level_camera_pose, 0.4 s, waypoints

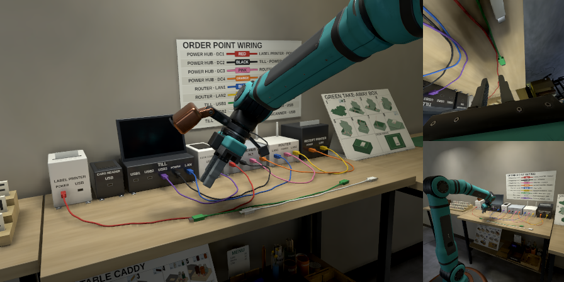R -22 244 759, -56 82 -14, 26 1 -97, 23. Camera 330, -1 19 98, 100 5 0
R495561440444582486526501403023

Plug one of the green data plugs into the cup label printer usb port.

R491566432448582476542501409023
